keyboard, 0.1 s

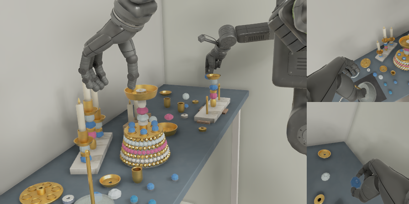R 228 411 1575, -20 98 -1, -10 -1 99, 17, tips 15 24 124, 15 67 125, 7 44 63, -10 42 56, -22 42 51. L -81 182 679, 8 98 18, 91 0 -41, 47, tips 15 -16 124, 21 -78 126, 4 -78 125, -12 -78 122, -27 -80 109. Base. Camera 518, -2 32 95, 100 5 0

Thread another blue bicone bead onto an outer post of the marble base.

R> d6 r6 s20 q1 x15
